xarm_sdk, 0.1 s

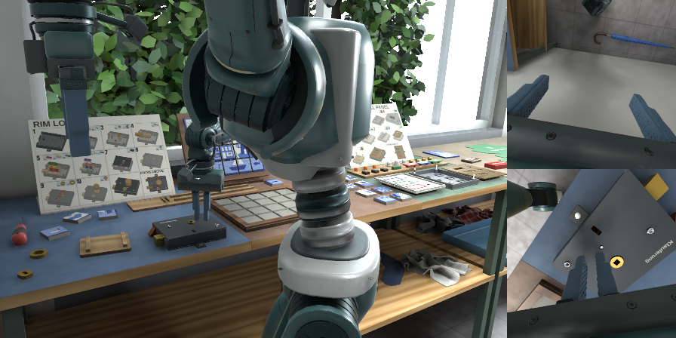R 294 -221 63, 0 -1 -100, 99 15 0, 14. L 252 299 359, -1 -1 -100, -64 76 0, 110. Base. Camera -84 737 452, 24 -94 -25, -97 -25 2
right.set_servo_cartesian([293.5, -221.2, 63.4, -180.0, 0.8, 98.6])
right.set_gripper_position(105)
left.set_servo_cartesian([252.0, 299.4, 359.0, 180.0, -0.7, -139.9])
left.set_gripper_position(850)
base.move(0.0, 0.0, 0.0)

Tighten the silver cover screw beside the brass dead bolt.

right.set_servo_cartesian([284.6, -224.4, 63.6, -179.9, 0.6, 123.6])
left.set_servo_cartesian([251.9, 299.4, 359.0, 180.0, -0.7, -139.9])
